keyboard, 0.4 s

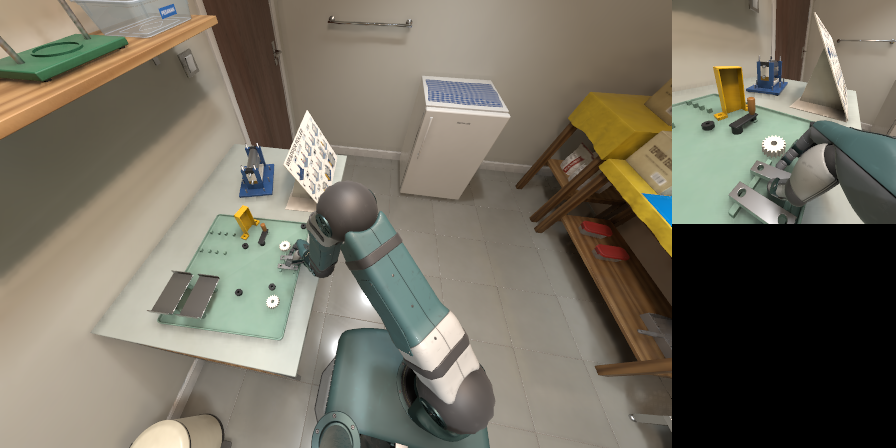R -176 778 423, -60 80 0, 1 0 100, 5, tips 15 32 124, 16 60 126, 6 44 68. Base. Camera 803, 0 80 60, 100 0 0

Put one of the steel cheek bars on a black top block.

> a10 r50 w4 x5 middle 0 0 -3
